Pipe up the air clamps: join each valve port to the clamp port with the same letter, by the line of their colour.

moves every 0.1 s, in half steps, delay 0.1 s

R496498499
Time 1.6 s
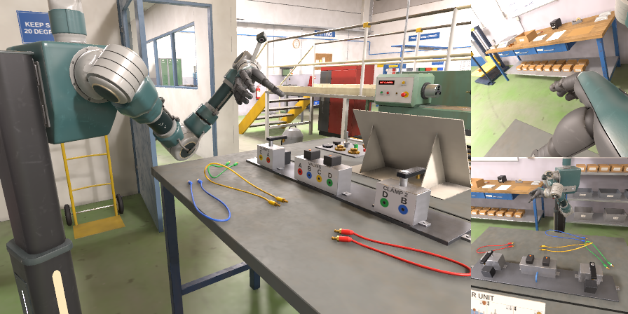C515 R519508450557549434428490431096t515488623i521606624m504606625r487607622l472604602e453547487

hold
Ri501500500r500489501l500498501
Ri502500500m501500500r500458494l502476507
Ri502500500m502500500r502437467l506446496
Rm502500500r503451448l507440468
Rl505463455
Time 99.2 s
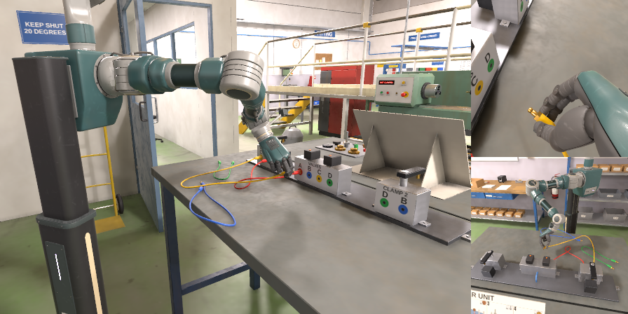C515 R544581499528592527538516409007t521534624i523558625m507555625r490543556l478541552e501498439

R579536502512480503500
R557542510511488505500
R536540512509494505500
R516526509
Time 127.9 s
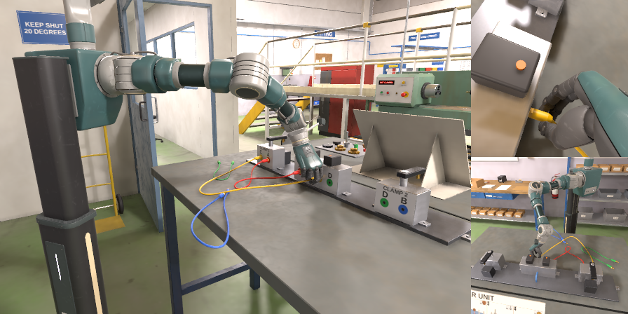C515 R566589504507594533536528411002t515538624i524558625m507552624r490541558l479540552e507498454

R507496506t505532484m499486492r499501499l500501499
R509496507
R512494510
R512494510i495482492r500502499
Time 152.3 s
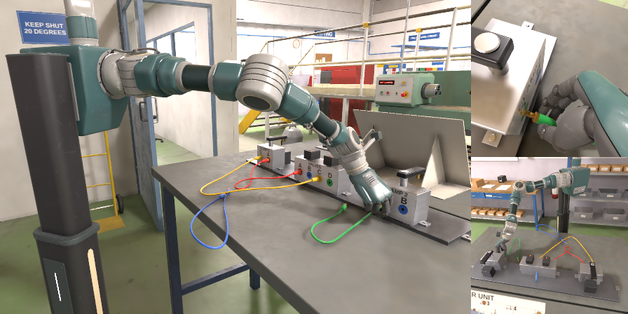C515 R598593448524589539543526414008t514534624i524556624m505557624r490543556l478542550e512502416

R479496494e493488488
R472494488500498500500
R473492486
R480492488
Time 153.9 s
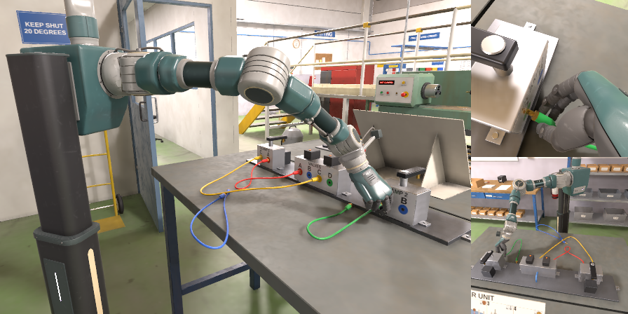C515 R598591448524589539544526414008t516534624i524557625m505557624r490543556l478542550e513498417

R506492500487486523500
R510490503484484529500
R511490505484484527500t504525490i497487495m500488494
R510492507488488521500
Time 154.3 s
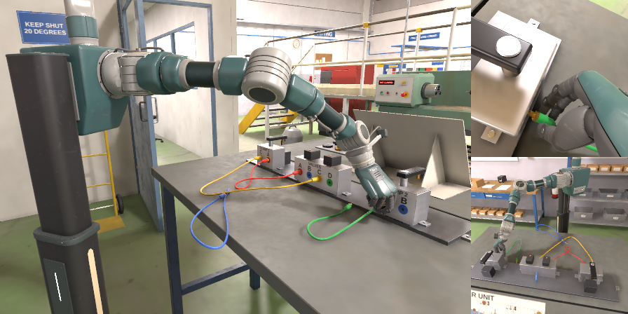C515 R599591448509594534547526416008t515534624i524557625m505558624r490543556l478542550e515498423

R507494510492492514500t504519493i498491496m500490495
Rt502507498i499497499m500496498
R502496509t501500500i500501500m499500500
R502496509500500500500t502499500i501502500m499501500
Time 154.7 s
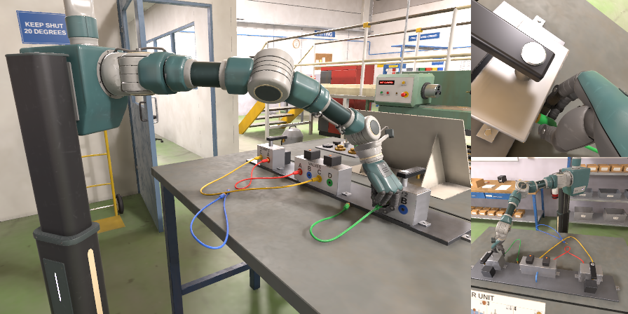C515 R600590448497596528549526417009t513534624i524557624m506559625r490543556l478542550e518498431

Rt502499500i501502500m499502500
Rt501499500i500502500
R492496498t500498500i500502500m500502500
R487498496505508497500t500496500i500505500m501504500r500498503l500499503
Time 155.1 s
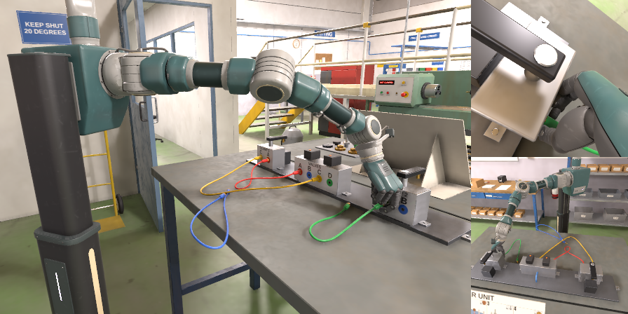C515 R601590449497596528549526417013t514532624i524560625m505561625r490543556l478542550e519498432

R481500493509516492500t501497500m501504500r500499503
R474502488512524489500r500498506l501498506
R472504490512526487500r500499504l500499503
R479502494509518490500l501498503
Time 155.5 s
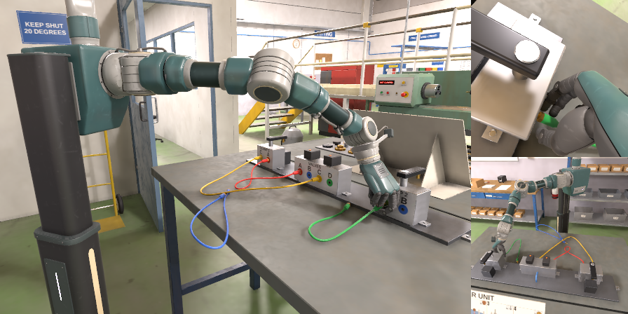C515 R599590448504595532542528414021t515529624i524564625m506565625r490542560l478540554e517498426

Rr500500502l501499503
Rr500500502
Rr500500502
Rr500500502l500500501
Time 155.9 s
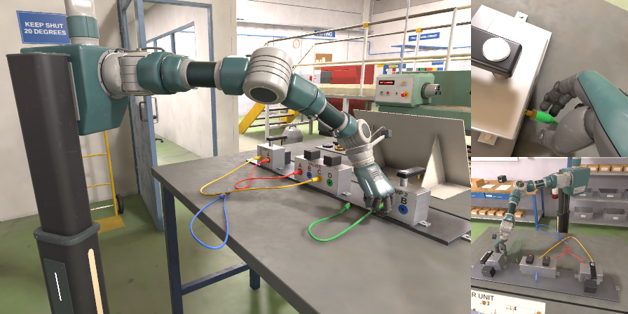C515 R597591448511593535536529412021t515529624i524565625m506565625r490541564l479539558e515498423

hold
R494496498r500499501
R494494498
hold
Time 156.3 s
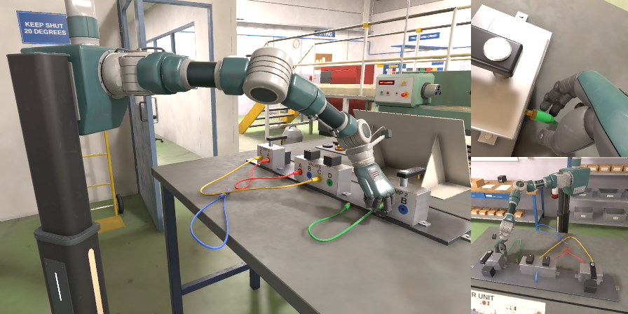C515 R597591448511593535536529412021t515528624i524565625m506565625r490540566l479539559e515498422

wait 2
R497498497501500498500i499500501
R499498498501498496500t501506499i499499500m500497499
Rt500502500i500499500m500498500
Rt500504500i500495500m500496500
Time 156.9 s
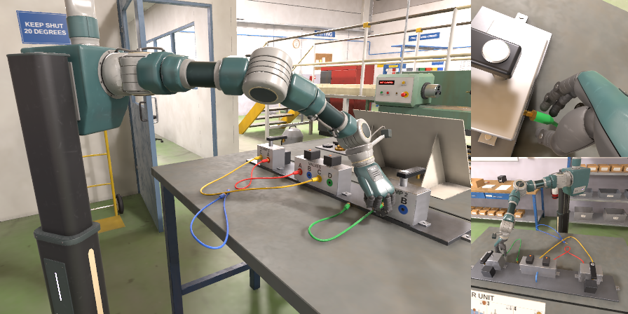C515 R597590447512593536537529412020t515530624i524565625m506565625r490540566l479539559e515498422

Rm500496501
Rt500503500i500496500m500496500
Rt500503500i500495500m500495500
Rt500499500i500495500m501500500
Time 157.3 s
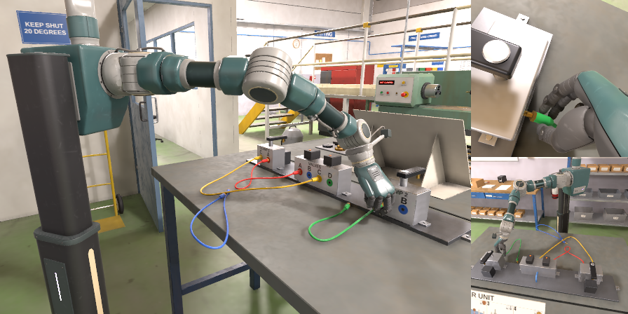C515 R597590447512593536538529412012t515533624i524560625m506560626r490540566l479539559e515498421

Ri500495500
Rt501511497i499496498m500495497r500500499
Rt502523492i498492496m499489495r500500497l501501498
R496498501499500502500t502519494i498493497m499492497
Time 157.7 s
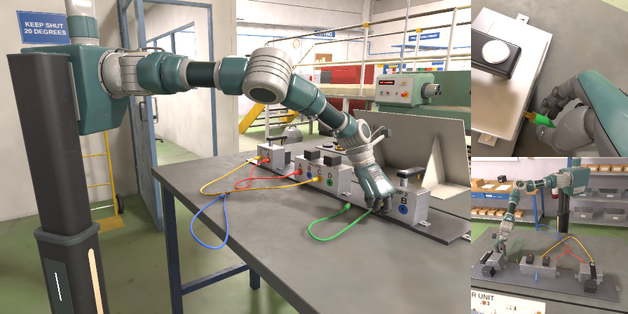C515 R597590447512593536538529412010t515533624i524557626m507559625r490540566l479539559e515498421

R498496501498502506500t502519494i498492497m499491497r500500497l501500497
R498494501495502509500t502520493i498490496m499490496r500500497l500500498
R498494501496502507500t502520492r500500497l500500498
Rr500500497l500500498
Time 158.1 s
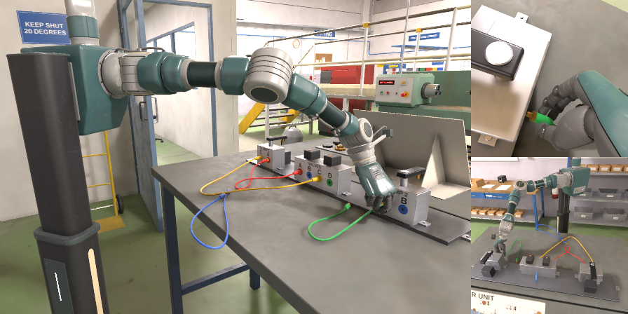C515 R597590447509593534536529411008t515535624i524557625m506558625r490540562l479539556e516498424

Rt503521492m500489495r500500497l500501498
Rt503523491i498488496m500488495l500501498
Rt504527488i497486494m499486493r500501498l500501498
R496494501t504532485i497484493m499484492l500501498
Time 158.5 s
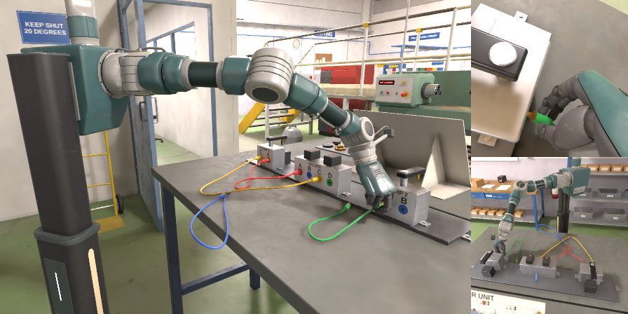C515 R597590447508594534535529411007t515535624i524557625m506558625r490540558l479540553e516498425

R498492501t505533484i496483493m499483491
R499492504t505534483r499501499l500501499
R500494506500500500500t506538480i496481491m499481489
R502496507i497480491r499501499
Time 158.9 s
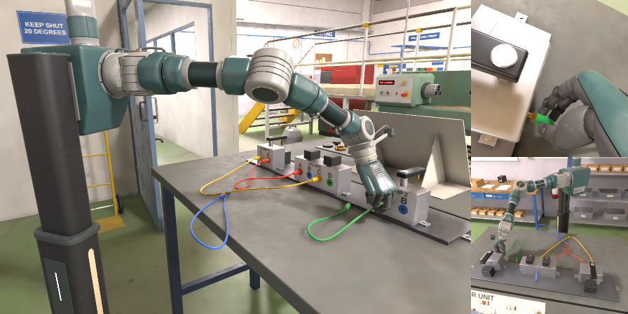C515 R598589448508594533535529411007t514535624i523557626m503557625r490541557l478541551e516498425

R506496510t506538480m501480490r500502499
R506496516t506539479m497479489
R505496520
R507496521
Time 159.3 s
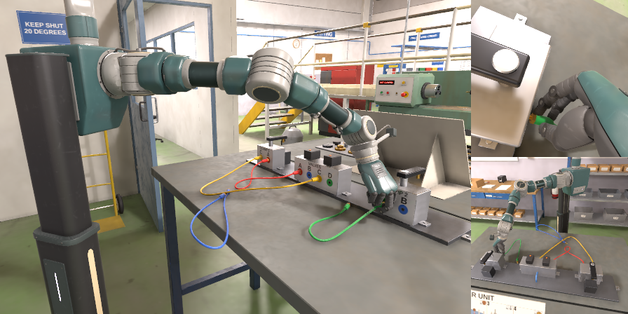C515 R599589447507594533534528410005t513536624i529553624m506558626r490543556l478542551e517498426

R510496524
R511496526
R513496529
hold
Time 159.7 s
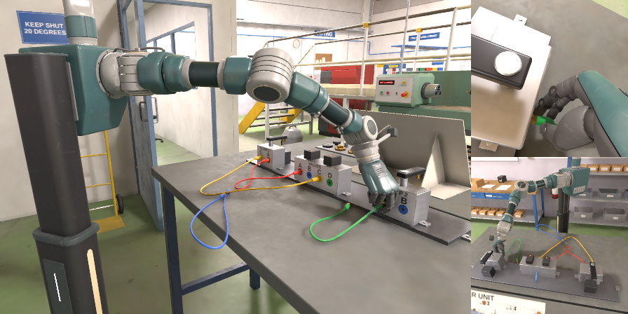C515 R599589447507594532534528410005t512536624i529553624m507559626r490543556l478542551e518498429

hold
hold
R502500523t511542477i491484492m497476486
R496502520i491483492m497475486
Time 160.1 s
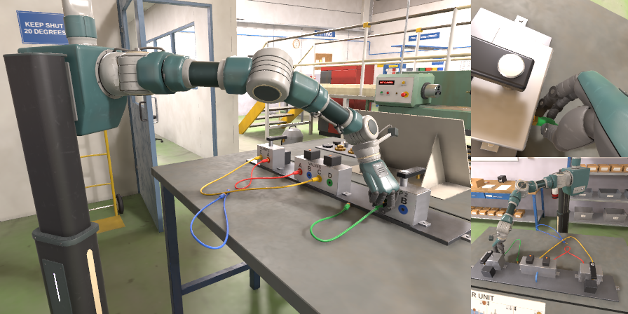C515 R600589447507595532533528410004t510536623i528552624m507559626r490543556l478542551e518498430

R493504517t511542476
R491504516i492481491
R493504519t510541477i493479490
R498504522
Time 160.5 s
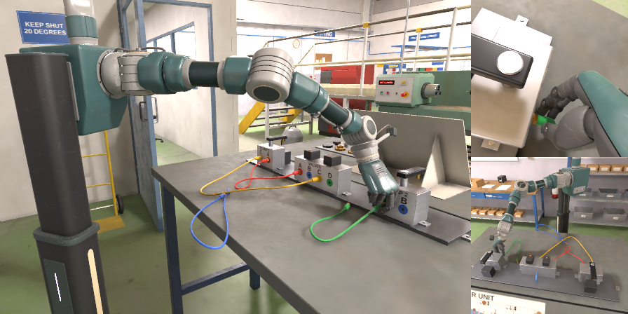C515 R599589447508594533534528410005t510537623i525554625m506559627r490543556l478542551e517498428

R501504525
R503504528
R504504530
R507504533
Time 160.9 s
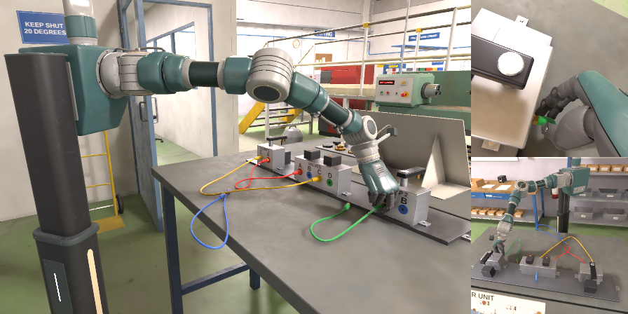C515 R600589447508594532534528410005t509537623i526554625m506560627r490543556l478542551e518498429

R509504536
R510504536
R510504536
R512506537
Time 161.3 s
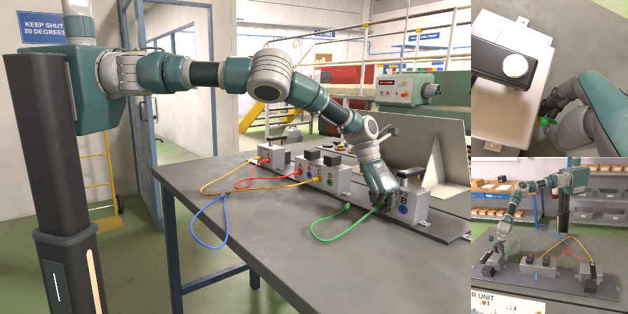C515 R601589448508594532533527410004t506538623i525554625m507560627r490543556l478542551e518498431

R510506536
hold
R505506533
hold
R504504530t513531486i495485493m498480490
R497502512t505511497i498495498m499493497
